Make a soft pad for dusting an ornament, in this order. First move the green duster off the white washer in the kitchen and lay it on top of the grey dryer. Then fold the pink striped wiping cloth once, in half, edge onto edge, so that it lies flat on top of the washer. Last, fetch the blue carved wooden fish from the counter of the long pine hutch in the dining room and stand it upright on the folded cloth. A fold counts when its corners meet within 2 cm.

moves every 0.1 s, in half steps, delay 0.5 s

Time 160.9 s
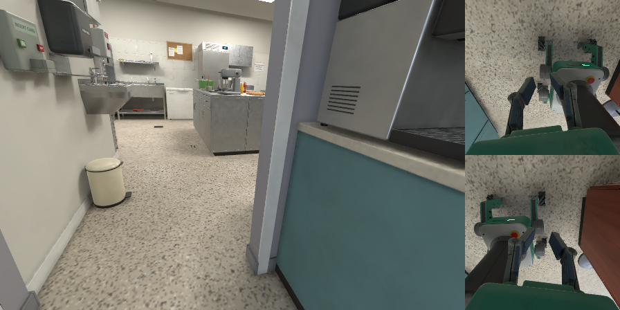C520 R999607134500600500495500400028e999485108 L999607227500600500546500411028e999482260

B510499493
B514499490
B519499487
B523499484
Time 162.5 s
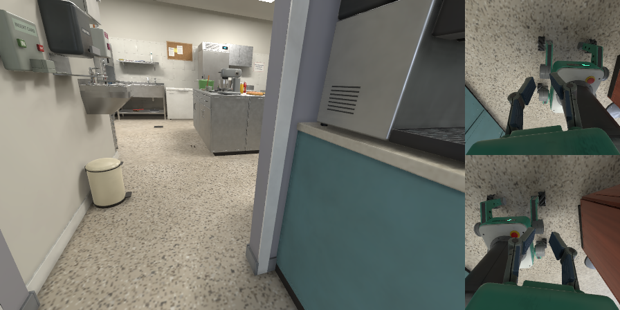C520 R999606128500600500478500402028e999485096 L999606223500600500530500405028e999482252

B566495453
B568494452
B570494450
B572494449
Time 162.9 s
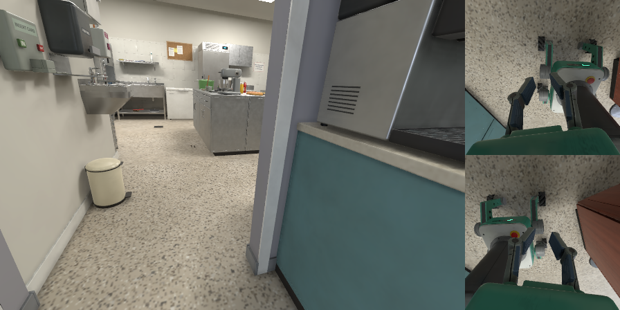C520 R999606119500600500465500406028e999485081 L999607214500600500517500401028e999482236

B574494448
B576493446
B576493445
B577493445
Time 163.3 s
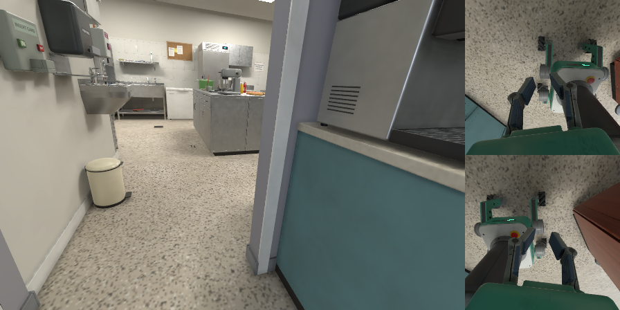C520 R999606109500600500454500411028e999485069 L999607202500600500505500400028e999482222

B578493445
B578493445
B578493444
B578493444
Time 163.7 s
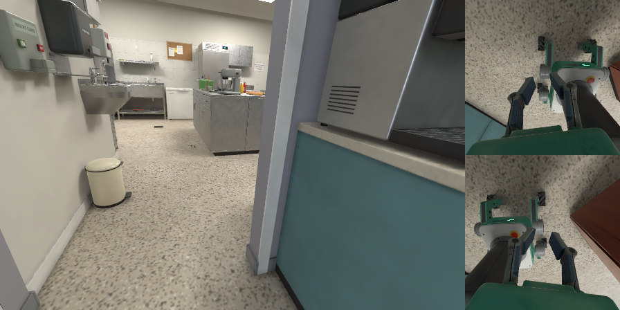C520 R999606090500600500439500421028e999485044 L999607178500600500487500401028e999482188

B578493444
B578494445
B576494446
B576493446
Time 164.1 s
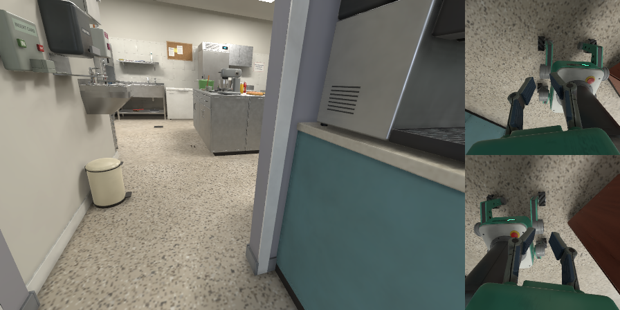C520 R999606072500600500429500430028e999485026 L999607155500600500474500404028e999482162

B575493446
B573494448
B571494450
B570494451
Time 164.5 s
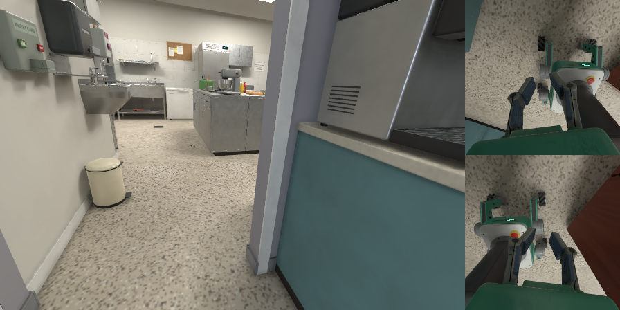C520 R999606047500600500417500444028e999485000 L999607119500600500456500410028e999482114

B568494452
B565495453
B563495455
B560496457
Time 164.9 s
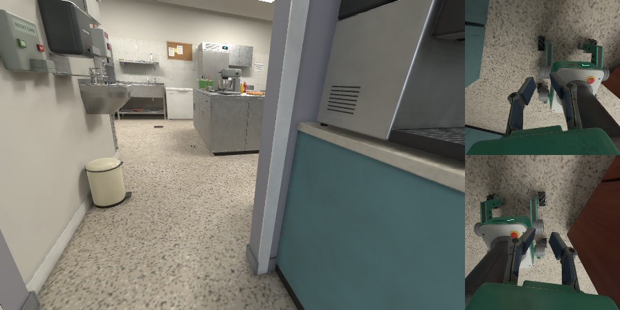C520 R999606023500600500409500457028e999485000 L999607085500600500443500418028e999482072

B557496459
B554496461
B552496463
B549497466
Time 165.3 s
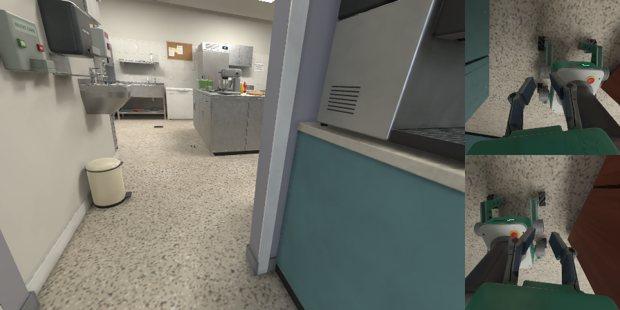C520 R999606001500600500404500470028e999485000 L999607052500600500432500426028e999482033

B544497469
B541497471
B537498473
B534498476
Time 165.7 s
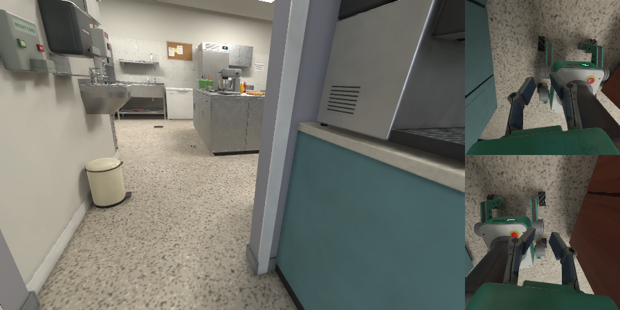C520 R999606000500600500402500480028e999485000 L999606027500600500425500434028e999482008

B530498479
B525498482
B521499485
B517499488
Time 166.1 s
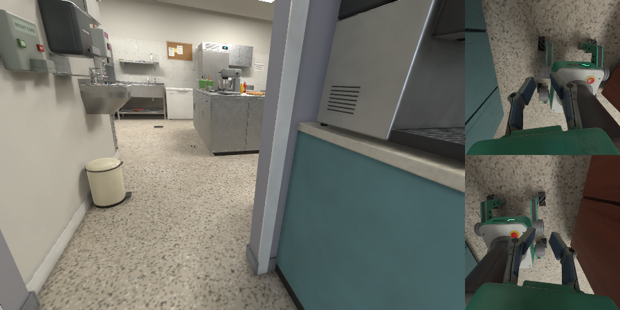C520 R999606000500600500401500489028e999485000 L999606004500600500419500441028e999482000

B513500491
B509500494
B505500496
hold
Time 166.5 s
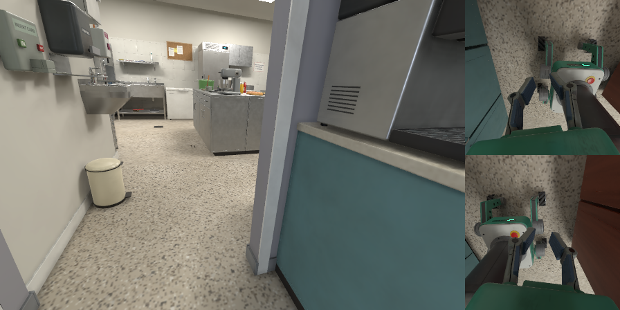C520 R999607000500600500400500495028e999485000 L999607000500600500416500446028e999482000

hold
hold
hold
hold
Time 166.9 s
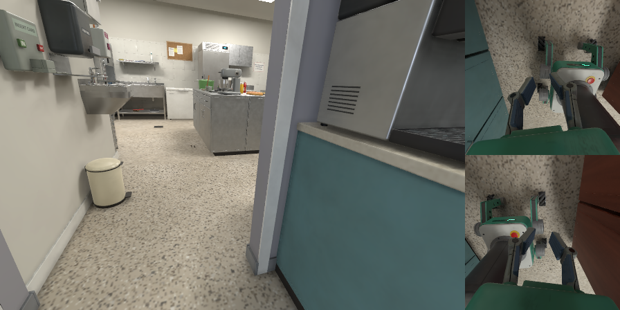C520 R999606000500600500400500498028e999485000 L999606000500600500415500448028e999482000

B501500500
B504500500
B507500500
B511501500
B515501500
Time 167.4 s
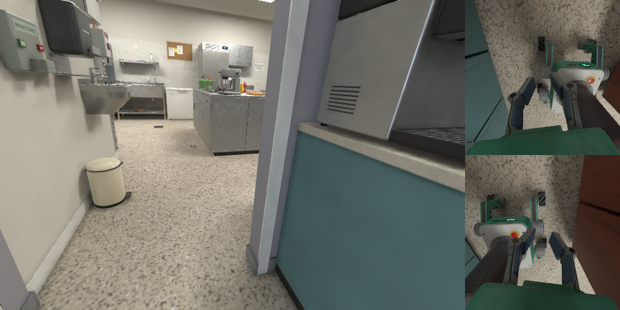C520 R999606000500600500400500498028e999485000 L999606000500600500415500448028e999482000

B519501500
B522501500
B525501501
B529501501
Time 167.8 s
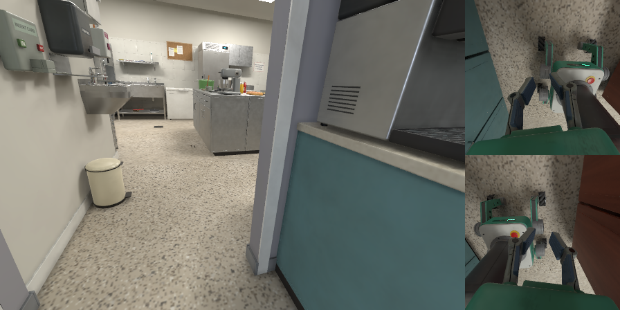C520 R999606000500600500400500498028e999485000 L999606000500600500415500448028e999482000

B532501500
B536501500
B539501501
B542502501
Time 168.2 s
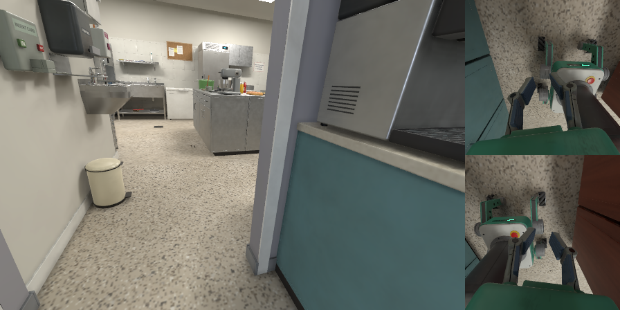C520 R999606000500600500400500498028e999485000 L999606000500600500415500448028e999482000

B545502500
B549502500
B551502501
B554502501
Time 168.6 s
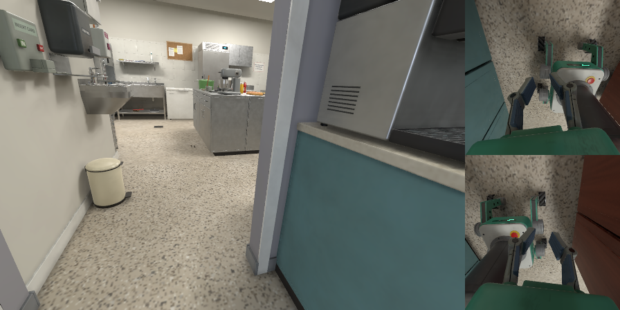C520 R999606000500600500400500498028e999485000 L999606000500600500415500448028e999482000

B556502501
B559503501
B562503501
B564503500
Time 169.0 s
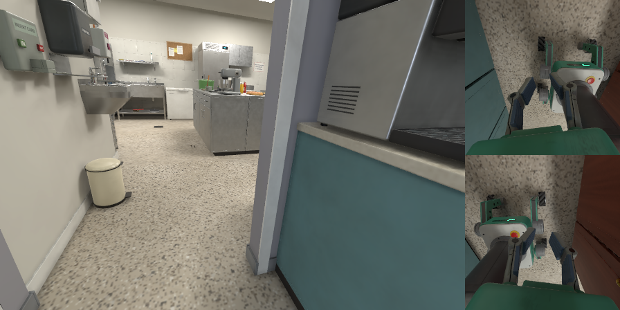C520 R999606000500600500400500498028e999485000 L999606000500600500415500448028e999482000

B566502500
B568503501
B569503501
B571503501
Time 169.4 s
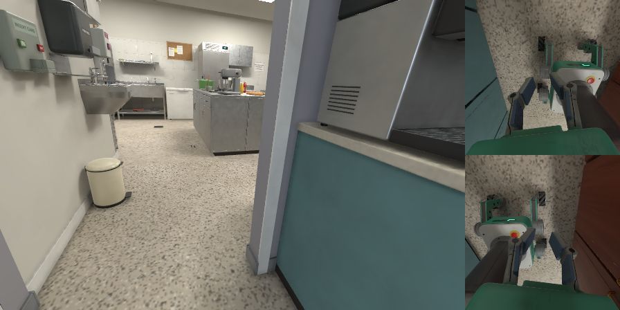C520 R999606000500600500400500497028e999485000 L999606000500600500415500447028e999482000

B573503501
B575503501
B575503501
B577503501
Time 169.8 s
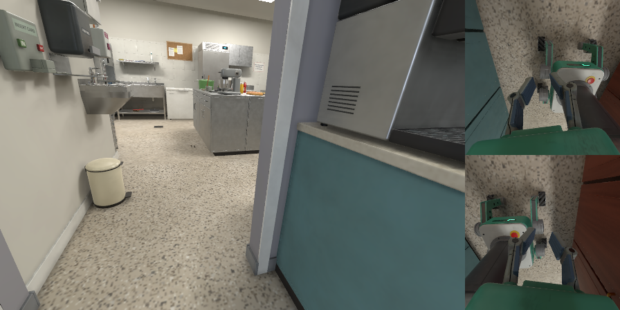C520 R999606000500600500400500497028e999485000 L999606000500600500415500447028e999482000

B577503501
B578503501
B578503501
B580503501
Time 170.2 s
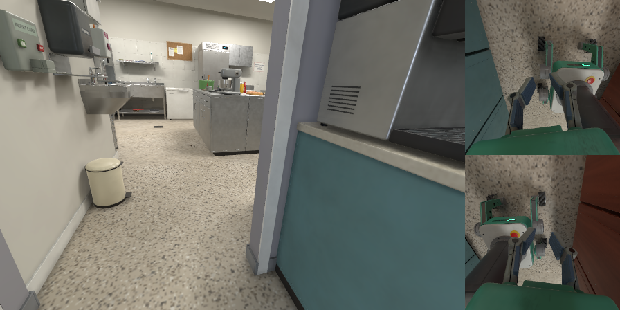C520 R999606000500600500400500497028e999485000 L999606000500600500415500447028e999482000

B579503501
B579504501
B579504501
B579503501
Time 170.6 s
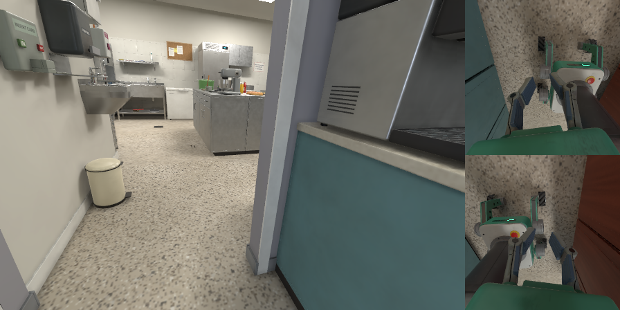C520 R999606000500600500400500496028e999485000 L999606000500600500415500447028e999482000

B578503501
B577503501
B576503501
B576503501
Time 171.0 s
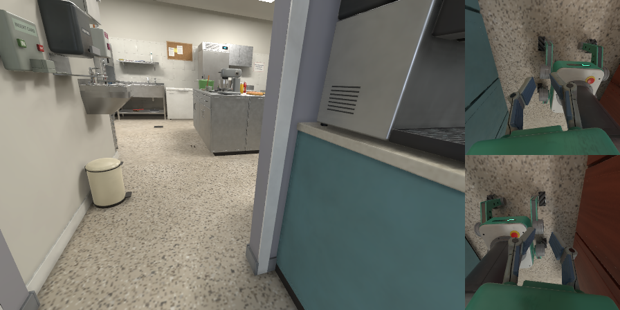C520 R999607000500600500400500496028e999485000 L999606000500600500416500446028e999482000

B575503501
B573503501
B571503501
B570503501
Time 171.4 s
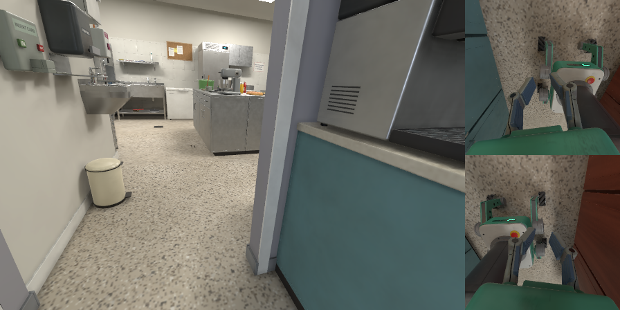C520 R999607000500600500400500496028e999485000 L999606000500600500416500446028e999482000

B568503501
B566503501
B564502501
B561502500
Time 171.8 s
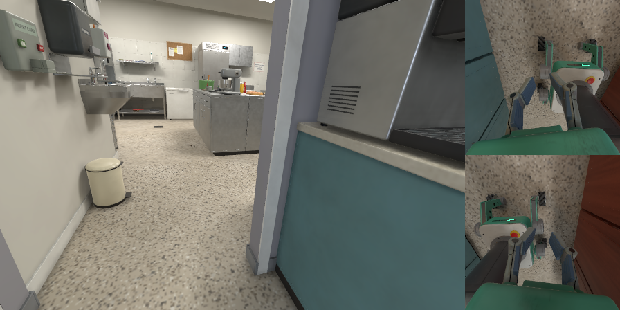C520 R999607000500600500400500496028e999485000 L999607000500600500416500446028e999482000

B559502500
B556503501
B554502501
B551502501
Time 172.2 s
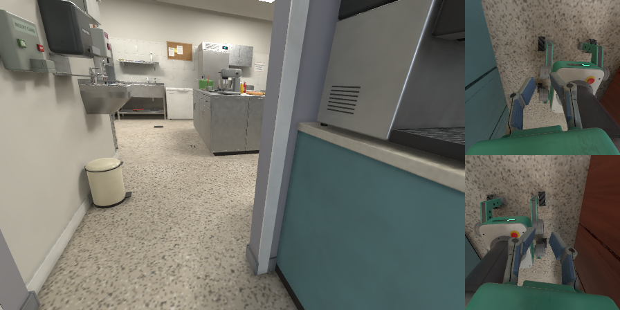C520 R999607000500600500400500495028e999485000 L999606000500600500416500446028e999482000

B549502500
B546502500
B542502501
B539502501
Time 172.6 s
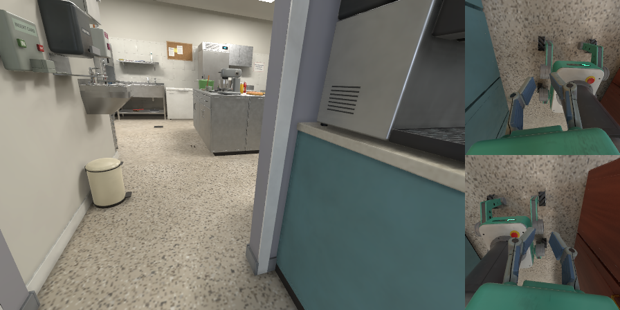C520 R999607000500600500400500495028e999485000 L999606000500600500416500446028e999482000

B536501500
B533501500
B529501501
B525501501
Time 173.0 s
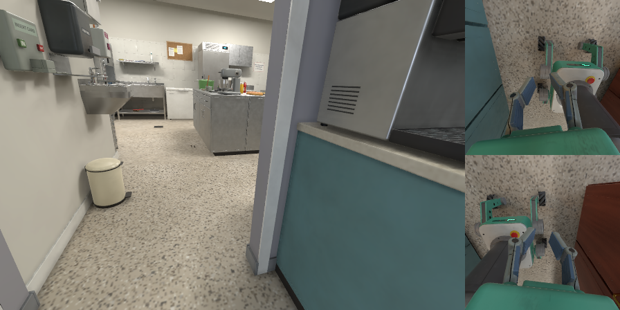C520 R999607000500600500400500495028e999485000 L999606000500600500416500446028e999482000

B522501500
B519501500
B515501500
B511500500
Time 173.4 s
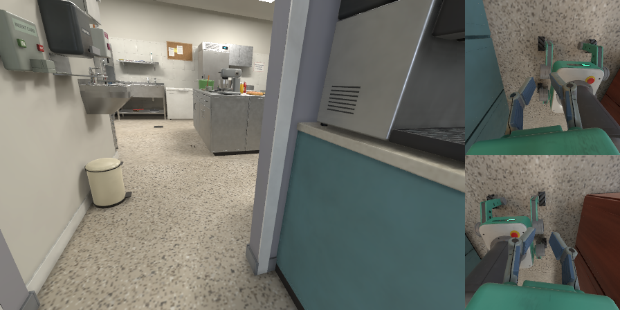C520 R999606000500600500400500495028e999485000 L999606000500600500416500445028e999482000

B507500500
B504500500
B503500500
B505500500
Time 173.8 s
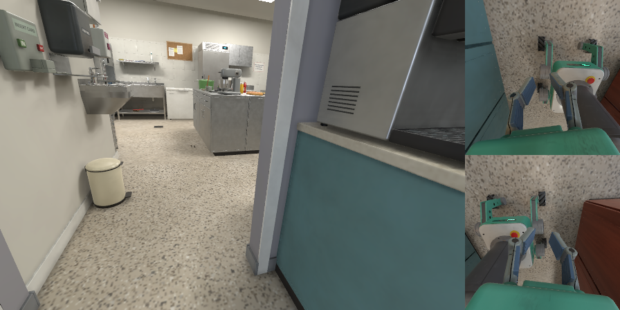C520 R999606000500600500400500495028e999485000 L999606000500600500416500445028e999482000

B510500500
B516500500
B522500500
B528500501
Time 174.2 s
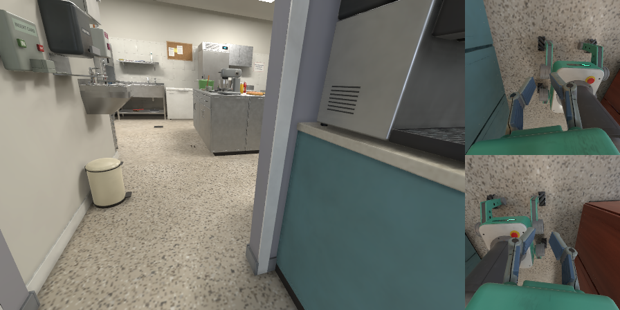C520 R999606000500600500400500495028e999485000 L999606000500600500416500445028e999482000

B533500501
B538500500
B542500500
B547500501
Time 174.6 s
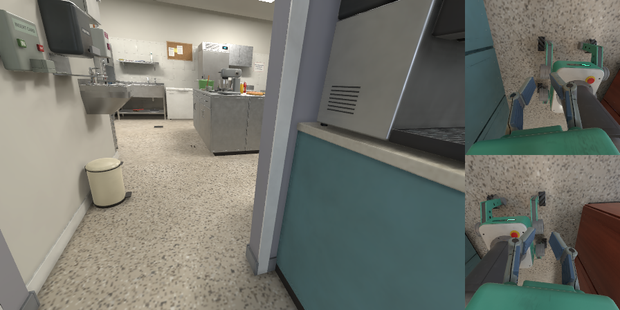C520 R999606000500600500400500495028e999485000 L999606000500600500416500445028e999482000

B551500501
B555500500
B559500500
B562500501
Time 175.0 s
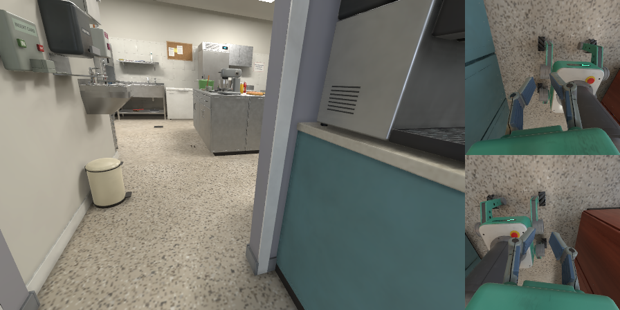C520 R999606000500600500400500495028e999485000 L999606000500600500416500445028e999482000

B566500501
B569499501
B571499500
B573500501
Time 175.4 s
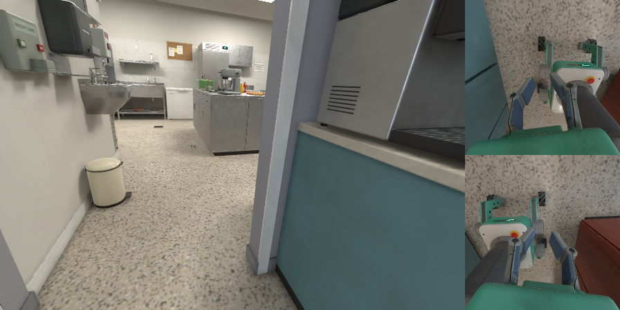C520 R999606000500600500400500494028e999485000 L999606000500600500416500445028e999482000

B574500501
B576500501
B577500500
B577500501
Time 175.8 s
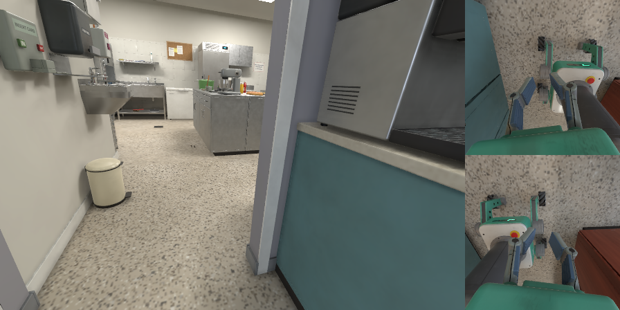C520 R999606000500600500400500494028e999485000 L999606000500600500417500445028e999482000

B576500501
B577500501
B577499500
B575499501
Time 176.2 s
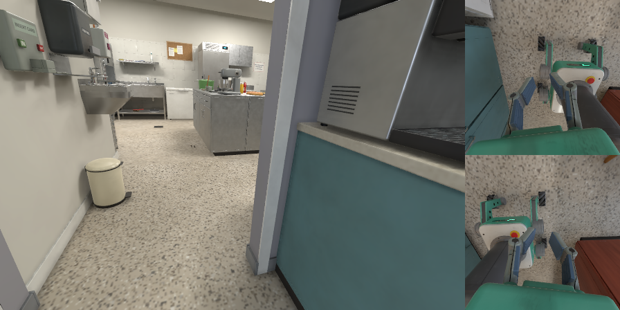C520 R999606000500600500400500494028e999485000 L999606000500600500417500445028e999482000

B573500501
B571500501
B569500500
B566500501
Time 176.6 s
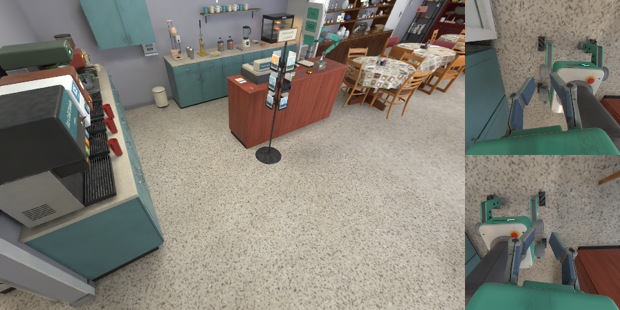C543 R971856999500600500526500403028e999735999 L923856999500600500571500430028e943732999

B563500501
B560500501
B556500500
B552500500
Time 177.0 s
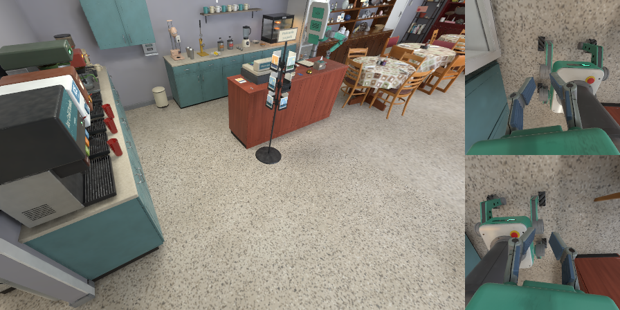C543 R999856999500600500526500404028e999735999 L953856999500600500571500430028e976732999

B548499500
B544499501
B539500501
B534500500
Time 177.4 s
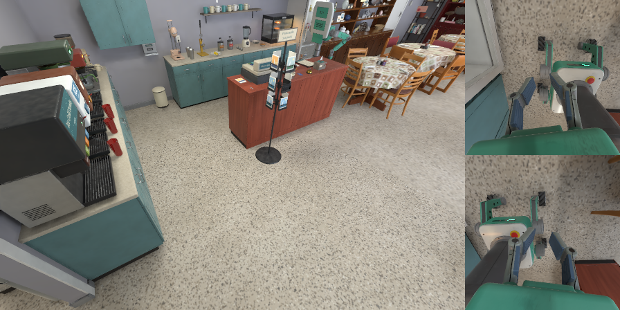C543 R999856999500600500526500404028e999735999 L973856999500600500571500430028e993732999

B529500500
B524500500
B518500500
B512500500
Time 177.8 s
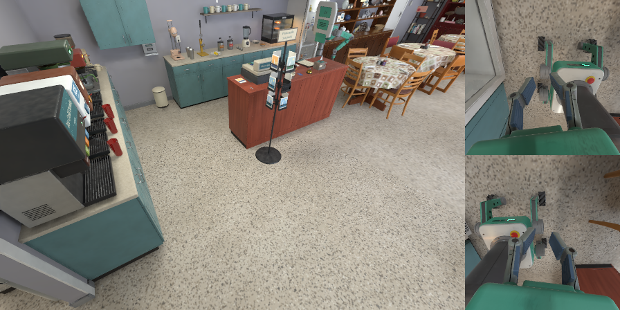C543 R999856999500600500527500404028e999735999 L991856999500600500571500430028e999732999

B507500500
B504500500
B506501500
B512501501
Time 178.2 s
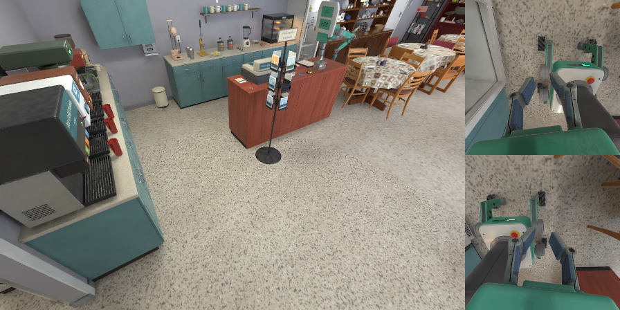C543 R999856999500600500527500404028e999735999 L999856999500600500571500430028e999732999

B520502501
B528502501
B536502500
B542503501
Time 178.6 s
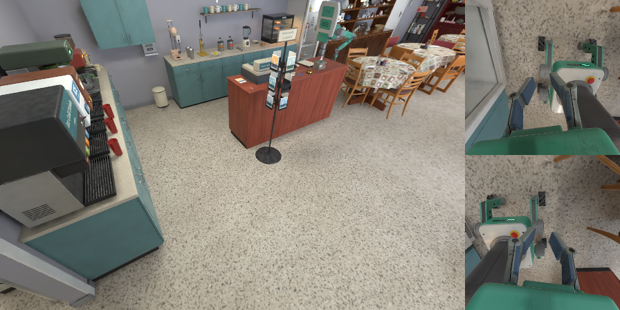C543 R999856999500600500527500404028e999735999 L999856999500600500571500430028e999732999

B548504501
B553504501
B558504501
B563504501
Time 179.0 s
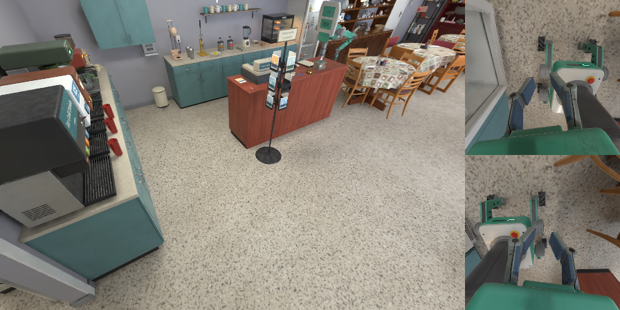C543 R999856999500600500527500404028e999735999 L999856999500600500572500430028e999732999

B567505501
B570505502
B572505502
B574505501
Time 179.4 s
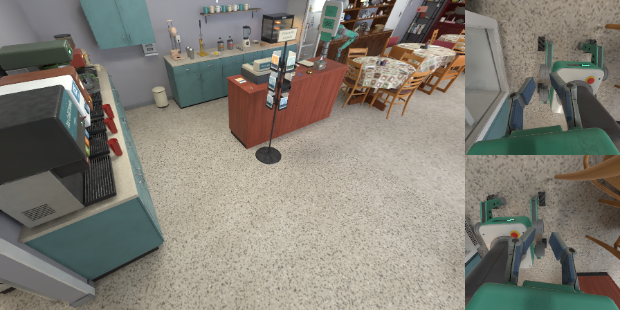C543 R999856999500600500527500404028e999735999 L999856999500600500572500430028e999732999

B574505501
B575506502
B573506502
B572505501
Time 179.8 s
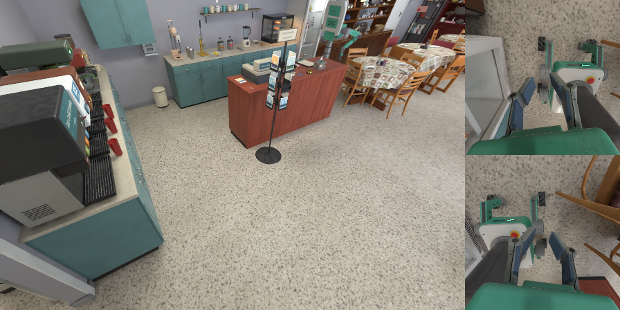C543 R999856999500600500527500404028e999735999 L999856999500600500572500431028e999732999

B570505501
B568505502
B563505502
B558504501
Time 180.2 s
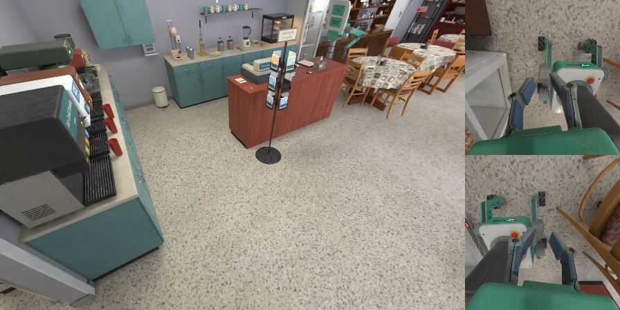C543 R999856999500600500528500404028e999735999 L999856999500600500572500431028e999732999

B553504501
B548503501
B542503501
B535502500
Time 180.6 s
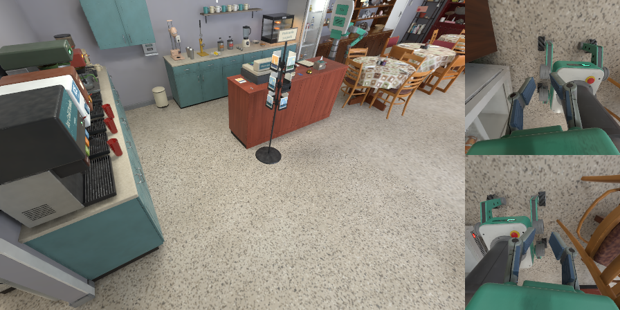C543 R999856999500600500528500404028e999735999 L999856999500600500573500431028e999732999

B529502500
B522502501
B514501501
B506500500
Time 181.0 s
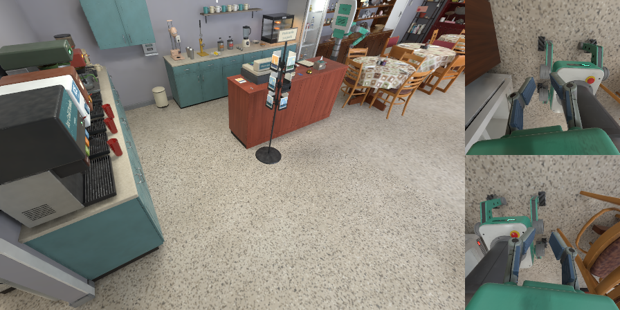C543 R999856999500600500529500404028e999735999 L999856999500600500573500432028e999732999

B503500500
B507499501
B514498503
B520497505
